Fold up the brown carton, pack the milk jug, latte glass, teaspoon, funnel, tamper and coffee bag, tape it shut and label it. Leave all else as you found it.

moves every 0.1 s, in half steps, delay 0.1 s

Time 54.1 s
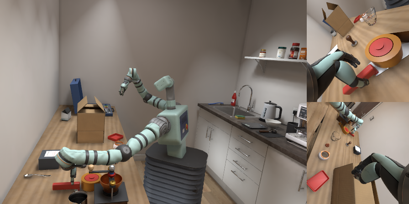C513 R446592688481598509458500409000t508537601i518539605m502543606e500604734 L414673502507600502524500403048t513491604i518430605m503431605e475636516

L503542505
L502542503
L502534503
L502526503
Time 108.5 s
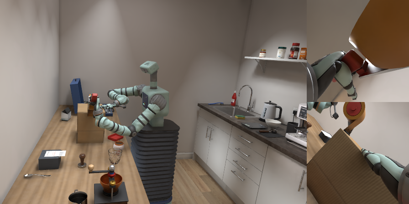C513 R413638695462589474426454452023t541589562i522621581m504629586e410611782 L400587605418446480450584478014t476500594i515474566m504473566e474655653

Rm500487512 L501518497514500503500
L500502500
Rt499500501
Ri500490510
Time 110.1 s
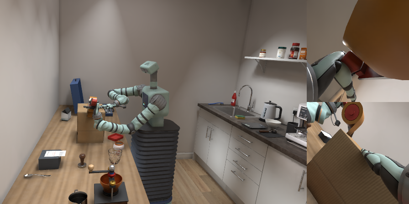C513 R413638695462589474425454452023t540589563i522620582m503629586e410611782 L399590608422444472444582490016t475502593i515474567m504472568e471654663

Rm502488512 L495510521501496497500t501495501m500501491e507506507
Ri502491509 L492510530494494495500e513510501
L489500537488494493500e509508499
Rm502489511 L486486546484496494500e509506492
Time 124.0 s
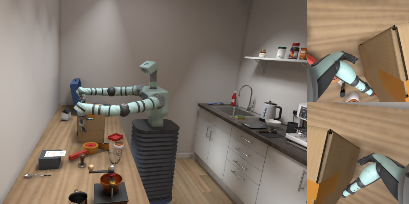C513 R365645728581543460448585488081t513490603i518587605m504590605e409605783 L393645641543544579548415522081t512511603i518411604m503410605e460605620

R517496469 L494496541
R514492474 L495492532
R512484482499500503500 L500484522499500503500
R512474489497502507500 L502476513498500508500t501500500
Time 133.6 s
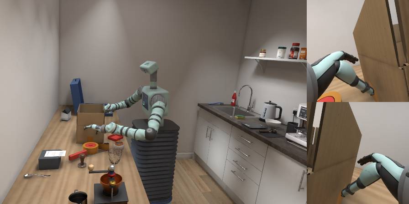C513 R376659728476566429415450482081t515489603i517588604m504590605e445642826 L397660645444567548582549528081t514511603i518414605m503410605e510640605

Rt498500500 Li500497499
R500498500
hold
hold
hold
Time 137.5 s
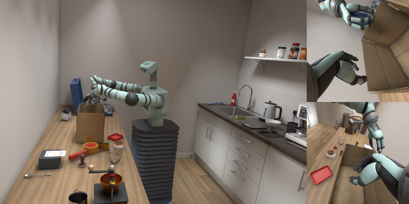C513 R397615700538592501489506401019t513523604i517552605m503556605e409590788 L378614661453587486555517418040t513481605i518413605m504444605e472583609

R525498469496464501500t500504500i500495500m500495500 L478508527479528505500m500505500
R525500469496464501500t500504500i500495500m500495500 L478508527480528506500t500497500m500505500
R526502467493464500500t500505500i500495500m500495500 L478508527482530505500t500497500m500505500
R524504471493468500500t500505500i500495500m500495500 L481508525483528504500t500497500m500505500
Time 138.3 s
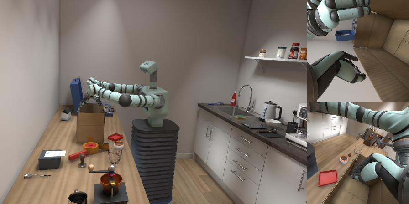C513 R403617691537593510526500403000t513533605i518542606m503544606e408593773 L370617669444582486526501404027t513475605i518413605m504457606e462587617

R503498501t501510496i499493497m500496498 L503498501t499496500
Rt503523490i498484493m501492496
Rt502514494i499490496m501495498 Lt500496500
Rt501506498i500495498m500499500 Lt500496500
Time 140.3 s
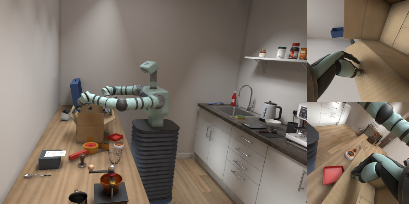C513 R426640696510599503524500403000t511533604i518539604m503540605e410606789 L356633666442580486525501403004t514462604i517428605m504461603e455599628

R525564505494500526500 L477514494i500505500
R511568502494500526500t501503499 L479514495i500505500
R497570499495500528500t503519492i499491496m501495497 L485514496499500498500i500505500
R486570497495500528500t505532482i497482489m501491495 L489512495
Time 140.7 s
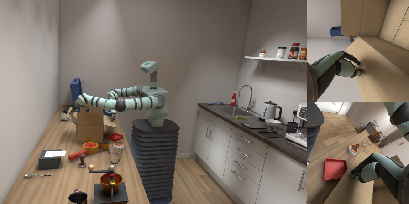C513 R429654697489599497524500403000t512535603i520538604m504539604e412615791 L352636665441580486525501403003t514462604i518432605m503459604e452601633

R489524498496500512500t507537475i495480486m501489493 L502496499499498498500i500505500
R501456502502500489500t506532478i496484489 L518474502i500505500
R502418503507502478500i497483488 L534462503501498497500i500505500
R491412504506506481500i498482488 L543460502504494492500i500505500e518466463
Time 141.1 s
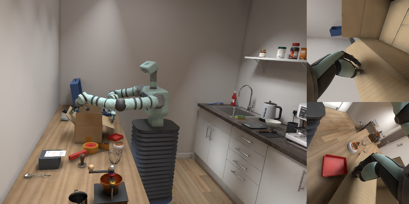C513 R428649697492600498524500403000t511542601i517535602m503540604e411611791 L354632665443581485526501403001t514462604i517438605m503459604e454599629

R473418506506512491500 L549466500506488484500i500505500
R454428507503516501500t506526482i499484490m501490494 L554472502506484477500i500505500
R441438509502520506500t503519488i500489494m501492496 L556476500508480473500i500505500
R435444511503520508500t502512493i501494498m500495498 L557480498510480472500i500505500
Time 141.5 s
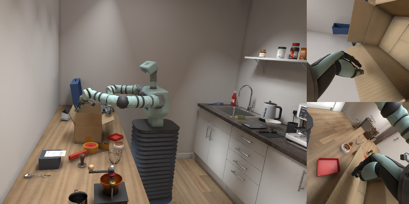C513 R418634698494600501512502401000t511544600i517534602m503540604e409598793 L366627665458589484538501407000t514462604i517444605m503459605e458590622

R429456517503520505500t500505497i502499500m500497499 L557488495510480472500i500505500
R424474523503520501500t500497500i505503501m501499500 L556498490510480472500i500506500
R418492532503520498500t500494502i505505502m501500500 L559508487510480472500i500506500
R415508539504520495500 L559516484508480470500i500506500
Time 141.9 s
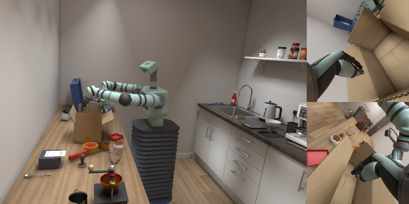C513 R400628703494600505497505400000t512543600i520537604m503541605e410593796 L379627663479597486552499414000t514462604i517450606m503459605e463585616

R416516543504520492500i501503501 L557518480508480470500i500506500
R418516547504520492500i501502501 L555518477510480472500i500506500
R430510550503516493500t497496501 L549514469507484478500t499496499i500504499m500501500e527490476
R450504554502510496500 L541506460504490488500i500503498
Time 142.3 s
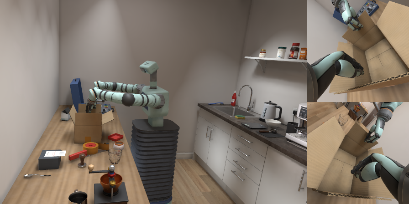C513 R382631713502600508483508402000t512542600i521539604m503541605e411595800 L391632658500600491563493422000t513464605i518455606m503459605e469583611

R466500557 L531502450503496493500t500496499
R480502562501502502500 L523502441
R487512562 L519510439t500497499
R489522561498500501500i501499500m501500500 L516522438501500502500t499496499i500504499m500502499
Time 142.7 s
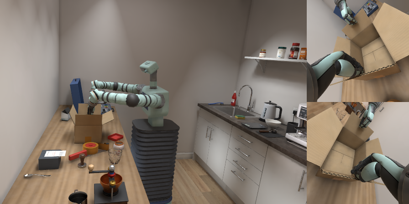C513 R376633726502600508481508402000t511542600i521539604m502543606e414596809 L396633646503600493564492423000t513461604i518453606m503457606e476584605

R490536556491500501500 L514536442506500505500t500494498i499506498m501505498
R490546548483500504500m501496498 L512546450512500511500
R493548539482500505500 L510546462515498511500
R496542527483500504500i500502501m500495498 L508540473514500510500t500495498i500506498m500504498
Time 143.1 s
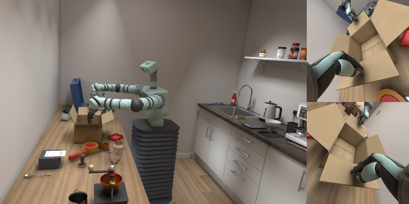C513 R374642737499600497481497402000t510539601i521538604m503545606e420603819 L399642636497600501564503423000t513461604i517454606m504457606e484592600

R502514511487500502500 L505514489510500508500t501494498m500504498
R504476495i499502500 L501478504t501493497i500507498
R505442487 L497442514501500502500t501492496i499507497
R507414485 L499414516m500504498e493458505
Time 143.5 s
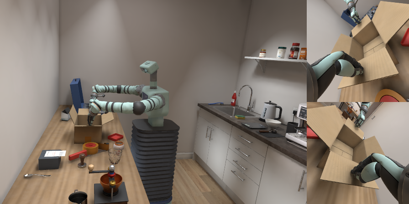C513 R374638736499600492481491402000t509538601i520538604m503543606e421602821 L399638636493600506564509424000t513461604i518454606m504458605e486592599

R505398487i500499500 L499398513t501489496i499509497m500505498e493450507
R506394491i500502501 L501396512t500494498i500505498m500502498e494454509
R504422495i500502501 L502422506t501494498i500506498m500502499
R503466498i500501500 L502466503i499505498
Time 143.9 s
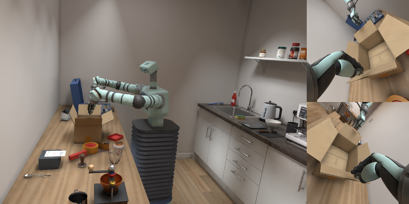C513 R374618734499600492481492402000t509538601i520539605m503543606e419593818 L398619638493600506564509423000t513461604i518454606m503459605e485582600

L501492502t501492497i499507498m500503499
L500498500t500496498i499504498m500502499
Lt500498500i500503499m500501500
Ri499500500 Lt500499499i500502499
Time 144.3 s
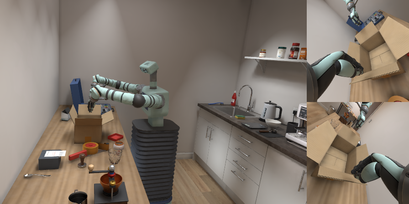C513 R374617734499600492481492402000t509538601i520539604m503543606e419592818 L398618638493600506564509424000t513462604i518454605m503459605e485582600

Ri499499500 Lt500498499
hold
Lt500497499
Lm500501499
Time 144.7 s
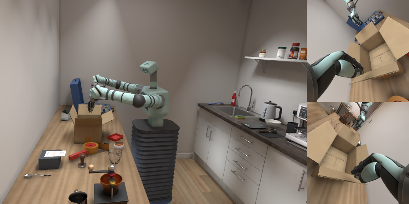C513 R374617734499600492481491402000t509538601i519539605m503543606e419592818 L398618638493600506564509424000t513462604i518454605m503459606e485582600

Lt500503501i500494501m500497500
Lt499521503i501472501m499480503
Lt499550497i503450493m499453500
Lt499559488i499449487m500441489
Li499463483m502453484
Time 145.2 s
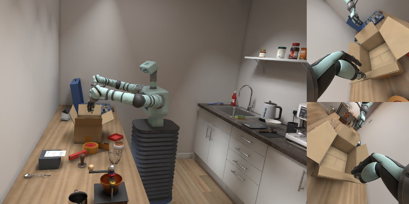C513 R374617734499600492481491402000t509538601i519539605m503543606e419592818 L398618638493600506564509424058t512493607i520418605m502427608e485582600

Lt500527485i498481488m502475486
Lt501512491
Lm500495496
Lt501502497
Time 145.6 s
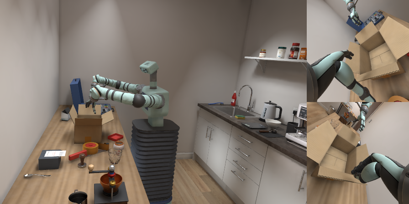C513 R374617734499600492481491402000t509538601i519539605m503543606e419592818 L398618638493600506564509424081t512529591i518391590m504392593e485582600

Rt499496501i500507502m500500499
Rt498476504i502526504m500515502 Lt500501499
Rt498453500i502549499m499543499
Rt500443490i501561485m500557490
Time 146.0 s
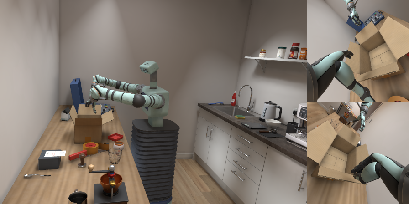C513 R374617734499600492481491402001t508532603i519546607m502546606e419592818 L398618638493600506564509424081t513531589i518390590m503389591e485582600

Rt502455486i500548482m501548486
Rt504473486i497524486m502526487
Rt507486491
Rt501494495i498504496m501506495
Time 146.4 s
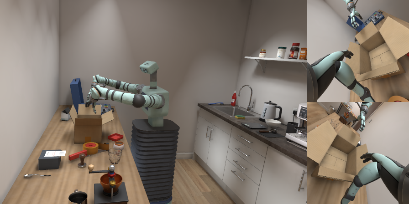C513 R374617734499600492481491402081t511472592i519606593m503605595e419592818 L398618638493600506564509424081t513531589i518390590m503389591e485582600

Rt501498498
hold
R502496503500502500500t498500499 L504498495500498500500t500498502i500502502m500502502
R501498519502512499500t499500499 L506508462498486501500t500493506i500508506m500508506
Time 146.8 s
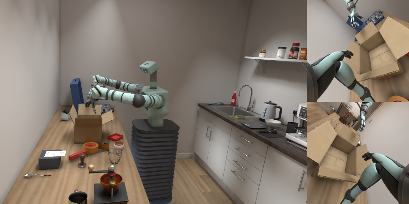C513 R374617734499600492481491402081t513469589i518609590m504610591e419592818 L398618638493600506564509424081t513531589i518390590m503389591e485582600

R500498539504526495500t500500499 L511522424496472501500t500489509i500512509m500512509
R498498547505532494500t501500500 L514532408494464499500t500490508i500512509m500512509
R498498550507532495500 L513536406494462499500t500493505i500511508m500512508
R496500551505532497500 L513542409493464500500t500496503i500513507m500513506
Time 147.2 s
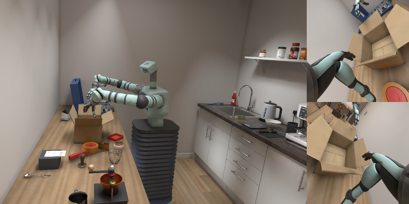C513 R373618743501600495462495408081t513469589i518610590m504610591e424589825 L400624621493600501579507439081t513521598i518402600m504402601e494584596

R495500549505532497500 L511546410493464500500t500496502i500515504m500513503e525504490
R493500551503532498500 L509546411493464500500t500495503i500514503m500512502e520502494
R495498552503534498500 L509544411492464498500t500492503i500507500m500511500
R497498553503534498500 L512544412492464498500t500491503i500505500m500505500
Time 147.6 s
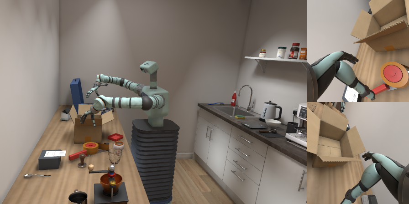C513 R371618754502600497440499420081t513469589i518610590m504610591e430585831 L403635601494600495593504463081t513515601i518419605m504417605e499585594

R497498553504532499500 L512546412490464500500t500488503i500504500m500505500
R497498553503532501500 L509544411490464500500t500490501
R496500551501532502500 L509544411490464500500t500492501
R497500548504528502500 L509540421490468500500t500495500
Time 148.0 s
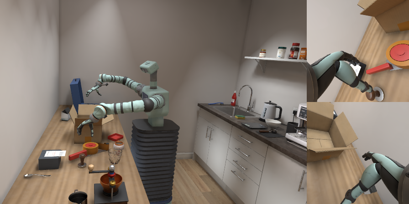C513 R370618766502600498421500438081t513469589i518610590m504610591e437581837 L405645580498599487600501490066t513502604i518424605m504423605e500588594

R498498543504524502500 L508534434490474500500i500502500m500501500
R499498530501518502500 L506524452493482500500t500490501i500507501m500504500
R501498519500512500500 L503514469496488501500t500498500i500501500m500501500
R502498511500506500500 L503506486497494499500i500498500
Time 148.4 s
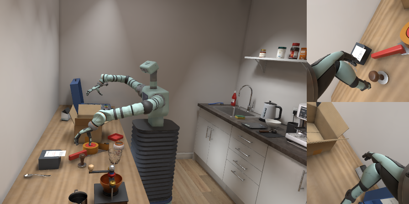C513 R369619773501600500412500452081t513469589i518610590m504610591e441579839 L407653566501598482600501508056t513495605i518428606m504426605e498591594

Lm500498500
L501496502
hold
L501500502
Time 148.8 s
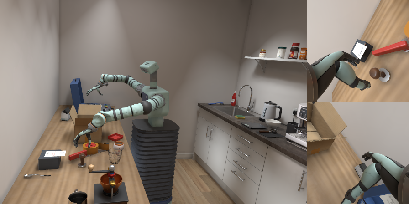C513 R369619774501600500411500453081t513469589i518610590m504610591e441579839 L407653565501598481600500509060t513497605i518425606m504424605e498591594

L501524502e488508503
L500552500
L500562500
L500558500
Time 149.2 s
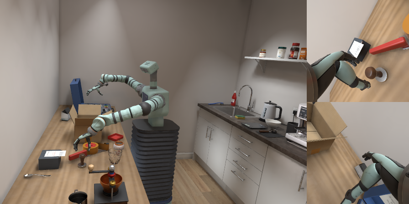C513 R369619774501600500412500453081t513469589i518610590m504610591e441579839 L406663565501598481600500509060t513497605i518424606m504424605e495595595

L503546501
L503536501
L501518502
R501496502 L503504501
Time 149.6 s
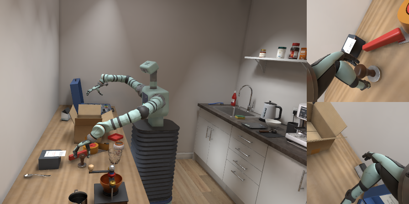C513 R369619774501600500412500453081t513469589i518610590m504610591e441579839 L406672565501598481600500509060t513497605i518424606m504424605e493601596

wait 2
Lt500498500i500501500m500502500
Lt500495500i500504500m500505500
hold
Lt500495500i500504500m500505500
